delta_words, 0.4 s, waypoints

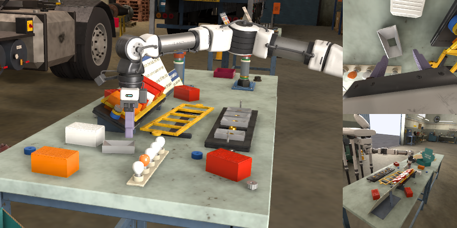R -99 371 1234, 1 100 -1, -3 1 100, 68. Base. Camera 427, 1 25 97, 100 -4 0

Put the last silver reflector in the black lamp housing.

R left 27 near 19 ccw 1 tipleft 1 B500500500
